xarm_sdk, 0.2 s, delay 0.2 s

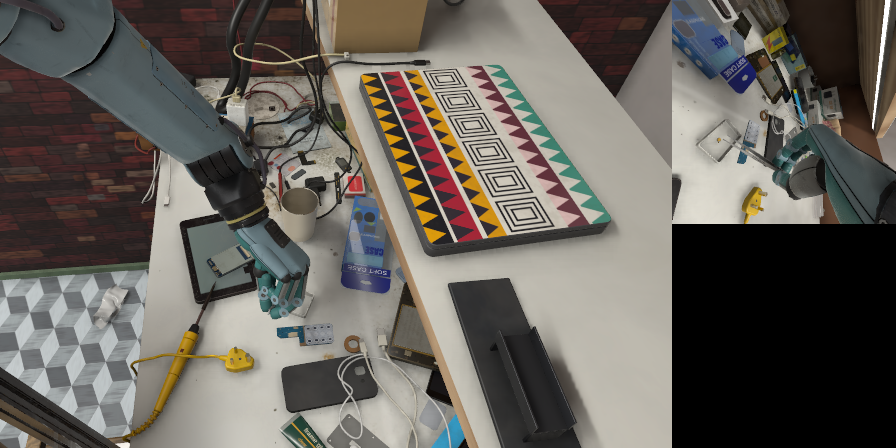R 611 195 854, -23 -40 -89, 90 -44 -3, 1, tips 15 38 124, 24 55 126, 6 53 125, -10 41 63, -21 39 57. Camera 603 -214 1521, 14 63 -76, 99 -14 6
arm.set_servo_cartesian([611.1, 194.6, 854.4, -178.1, 27.5, 65.1])
arm.set_gripper_position(5)
arm.move_thumb(15.1, 38.1, 124.2)
arm.move_index(24.3, 54.5, 125.7)
arm.move_middle(6.3, 52.8, 125.4)
arm.move_ring(-9.5, 41.1, 62.5)
arm.move_little(-21.3, 39.3, 56.8)

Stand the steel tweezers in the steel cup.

arm.set_servo_cartesian([639.5, 270.7, 918.2, -181.6, 43.3, 80.0])
arm.set_gripper_position(0)
arm.move_thumb(15.8, 42.6, 123.1)
arm.move_index(24.0, 52.6, 124.5)
arm.move_middle(5.9, 50.8, 124.4)
arm.move_ring(-10.5, 41.1, 60.9)
arm.move_little(-21.3, 40.3, 55.8)
